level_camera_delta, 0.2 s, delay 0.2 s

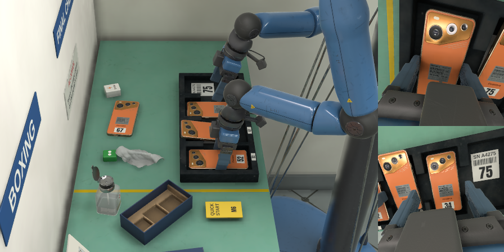R 100 1053 1445, -34 94 -1, -2 0 100, 88. L 105 1134 1224, -16 99 0, -2 0 100, 78. Base. Camera 1965, 1 64 77, 100 -2 0

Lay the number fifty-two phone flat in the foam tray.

R500500500 L500499500500500500515 B500500500
